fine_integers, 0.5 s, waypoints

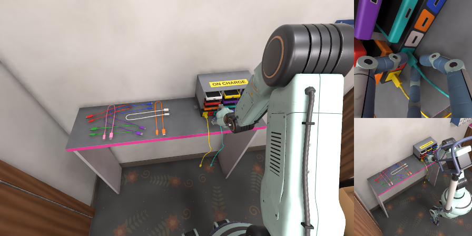R 525 -168 882, 72 -12 -69, -68 10 -73, 20, tips 0 -18 143, 12 14 146, -13 12 145. Base. Head -15 50. Camera 47 190 1524, 62 -17 -77, -26 -97 0
52456,-16827,88206,-16232,18952,-8258,2021,0,-1793,14342,1246,1371,14550,-1280,1244,14519,0,0,0,-2634,8733

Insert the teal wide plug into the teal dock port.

52292,-16699,88210,-16250,18958,-8235,1894,0,-2055,14584,1280,857,14632,-1310,879,14636,-6,12,2,-2639,8732
